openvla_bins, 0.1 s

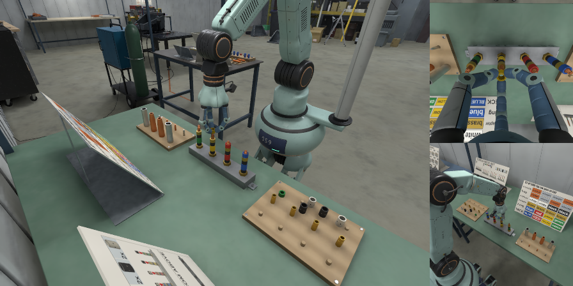R -7 -49 707, -2 83 56, 27 54 -80, 12, tips 0 -15 146, 13 7 146, -12 7 146. Base. Camera 496, 2 -83 -56

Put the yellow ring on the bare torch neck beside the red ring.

128 129 129 128 128 128 0 128 128 128 128 128 128 128 128 128 128 128 128
